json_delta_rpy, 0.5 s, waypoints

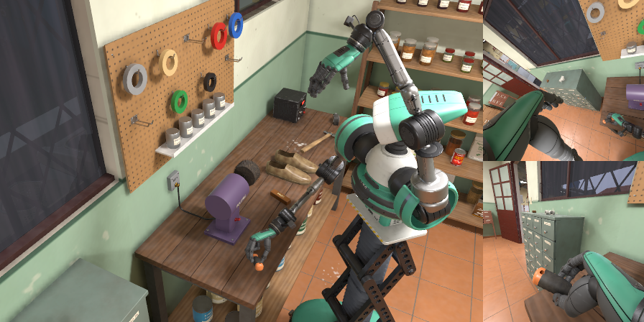R 478 -75 123, 37 55 -74, 93 -20 32, 24, tips 15 26 124, 22 66 125, 4 63 125, -10 43 56, -22 42 51. L 298 -20 880, 0 0 -100, -100 0 0, 96, tips 15 12 123, 21 -106 124, 4 -106 125, -13 -107 122, -28 -104 102. Camera 912 980 1408, -26 -77 -57, -95 31 2

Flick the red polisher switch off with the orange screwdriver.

{"right": {"position": {"x": 0.5, "y": -123.6, "z": -3.3}, "rotation": {"roll": -12.6, "pitch": -15.2, "yaw": -14.6}, "grip": 0.09, "thumb": {"thumb_x": 4.8, "thumb_y": 41.5, "thumb_z": -18.9}, "index": {"index_x": -2.0, "index_y": -23.0, "index_z": -9.0}, "middle": {"middle_x": 1.1, "middle_y": -18.0, "middle_z": -8.9}, "ring": {"ring_x": -0.2, "ring_y": 0.3, "ring_z": -0.3}, "little": {"little_x": 0.6, "little_y": -0.4, "little_z": 0.3}}, "left": {"position": {"x": -0.6, "y": 0.6, "z": 0.1}, "rotation": {"roll": 0.0, "pitch": -0.1, "yaw": 0.0}}}
